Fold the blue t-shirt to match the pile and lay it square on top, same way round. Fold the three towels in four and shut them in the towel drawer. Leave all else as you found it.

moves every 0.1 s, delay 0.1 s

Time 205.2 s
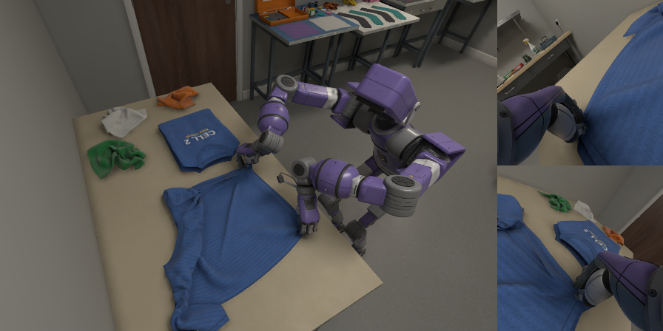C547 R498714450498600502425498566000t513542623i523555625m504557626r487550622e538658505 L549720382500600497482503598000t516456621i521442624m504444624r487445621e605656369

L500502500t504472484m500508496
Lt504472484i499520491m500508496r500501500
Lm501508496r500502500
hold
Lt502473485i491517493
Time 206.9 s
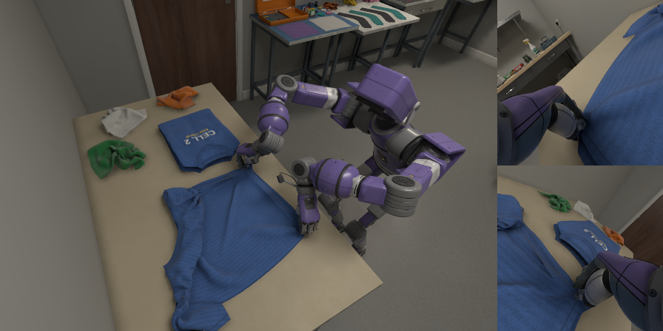C547 R498714450498600502425498566000t513542623i523555625m504557626r487550622e538658505 L549720382500600496482504598000t518449620i520439626m504448624r487449622e605656369

hold
hold
hold
L500500500t501479487
L501499501e502493501
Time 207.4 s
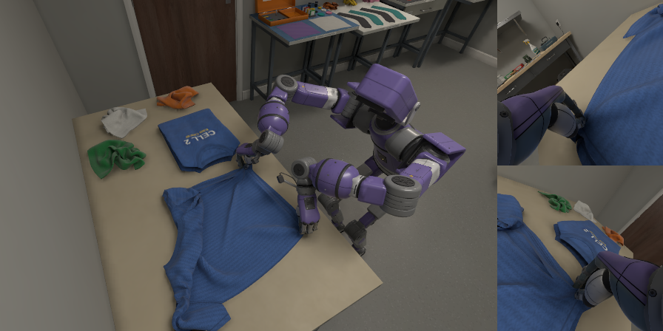C547 R498714450498600502425498566000t513542623i523555625m504557626r487550622e538658505 L549720382500600496482504598000t519446619i520440626m504450623r487450622e605656369

L501497500e501490503
L502494500e504489501
L504491498e505491499
L506490497
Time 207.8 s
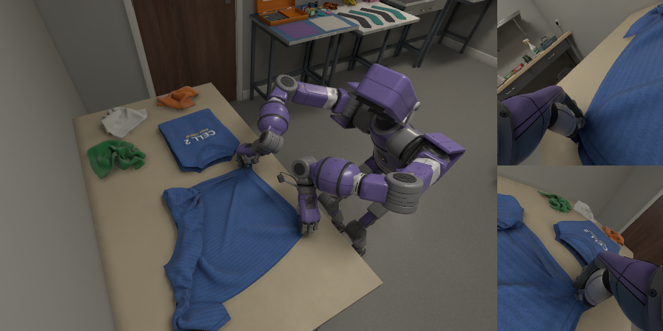C547 R498714450498600502425498566000t513542623i523555625m504557626r487550622e538658505 L550719382501600497482503598000t519446619i520440626m504450623r487450622e606653370

L506491497
L506494498
L505496498
L504497498
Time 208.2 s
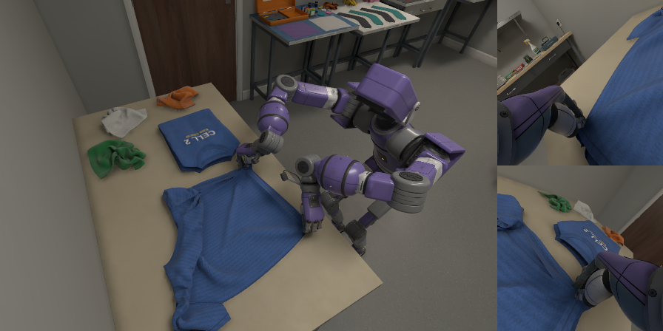C547 R498714450498600502425498566000t513542623i523555625m504557626r487550622e538658505 L552715381500600497482503598000t519446619i520440626m504450623r487450622e608650368

L503499499
hold
L500500500
hold
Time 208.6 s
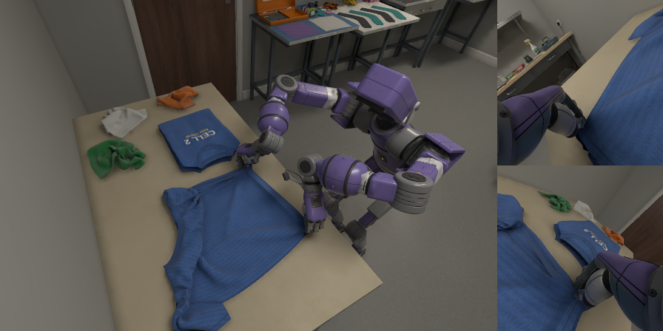C547 R498714450498600502425498566000t513542623i523555625m504557626r487550622e538658505 L553715380500600497482503598000t519446619i520440626m504450623r487450622e610650367

hold
hold
R503500501 L501500499
R505499503 L503500499
R509499505 L505499498
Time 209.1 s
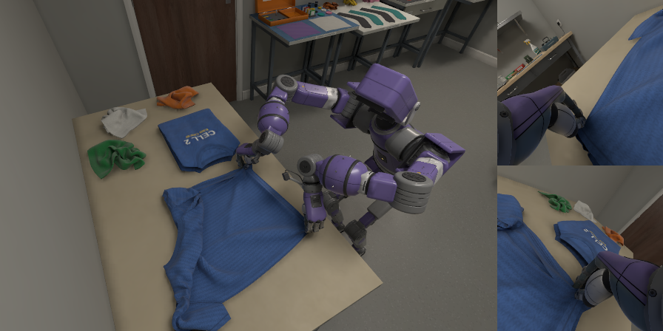C547 R498714450498600502425498566000t513542623i523555625m504557626r487550622e538658505 L553715380501600497482503598000t519446619i520440626m504450623r487450622e610650367

R511499507 L506499498
R515500508 L507499497
R517500509 L509499497
R519500510 L510499497
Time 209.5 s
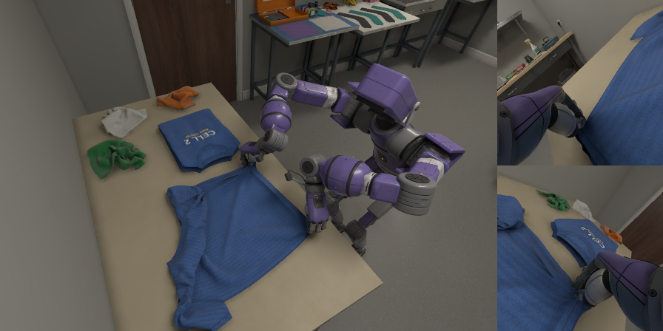C547 R503714453498600502425497566000t513542623i523555625m504557626r487550622e538657508 L555714379500600497482503598000t519446619i520440626m504450623r487450622e611650366

R519500511 L510500498
R518500511500499499500 L510500499500502500500
R518500510e503493512 L510500499500505500500
R518500510500498500500e504488509 L511500500500506499500e511496494
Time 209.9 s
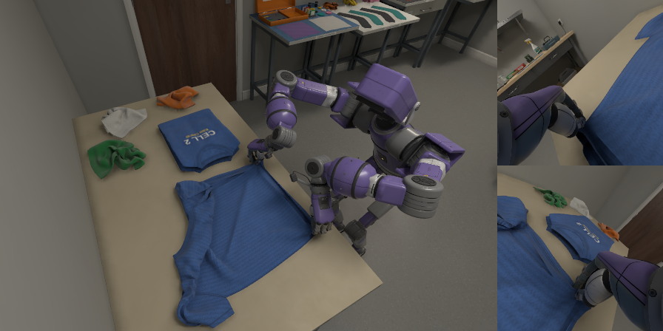C547 R511714457498600501425498566000t513542623i523554625m504557626r487550622e538657513 L560714378500600497483503598000t519446619i520440626m504450623r487450622e615649363

R519501510501498500500e504490509 L512500500500506499500e511495494
R519501510501498500500 L511500501500506500500
R519502510500498499500 L511501501500506500500
R516502508500497499500 L510501502500506500500
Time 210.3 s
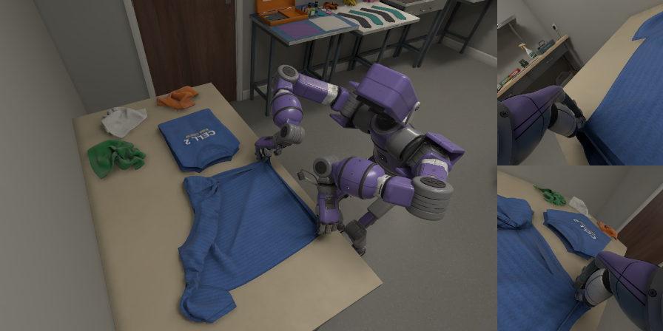C547 R518714461497600502423497564000t513542623i523554625m504557626r487550622e540654517 L564714379500600497491503600000t519446619i520440626m504451623r487450622e619648361

R513501507 L509501502500505500500
R510501505 L507501501500504500500
R507501504500499500500 L505500500
R504501502
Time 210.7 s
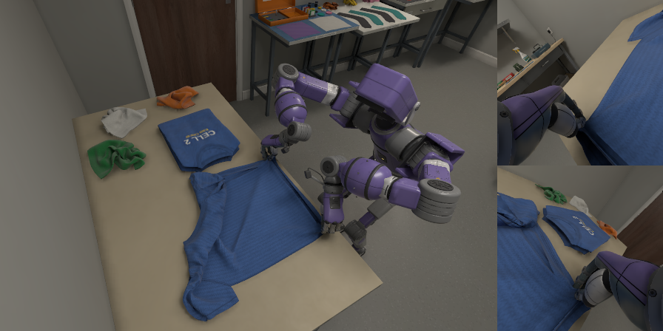C547 R524715463498600501421498562000t513542623i523554625m504557626r487550622e540654520 L568715379500600497499503600000t519446619i520440626m504451623r487450622e622648359

hold
hold
hold
hold
hold
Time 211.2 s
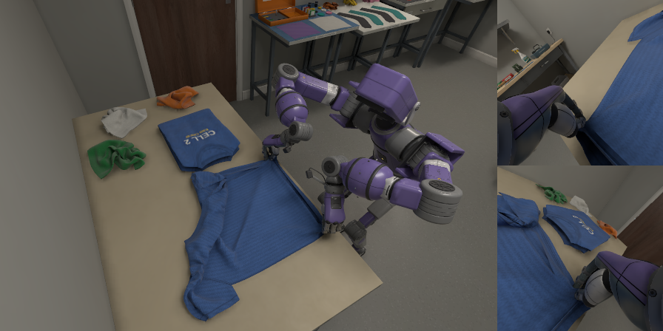C547 R525715464498600501421498561000t513542623i523554625m504557626r487550622e540654521 L568715379500600497499503600000t519446619i520440626m504451623r487450622e623648359

hold
R500501500 L500502501
R500502500 L500503501
R500504500 L500504501
R500505499 L499505502
R500506499 L499506502
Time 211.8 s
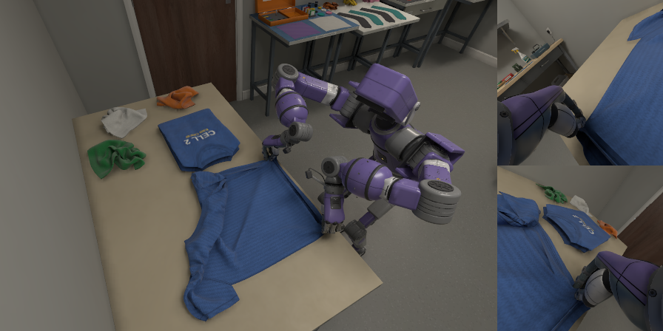C547 R525716464498600501421498561000t513542623i523554625m504557626r487550622e540654521 L568716380500600497499503600000t519446619i520440626m504451623r487450622e622649359

R500506499 L499506502
R501505500 L500505502
R501503500 L500504501500501500500
hold
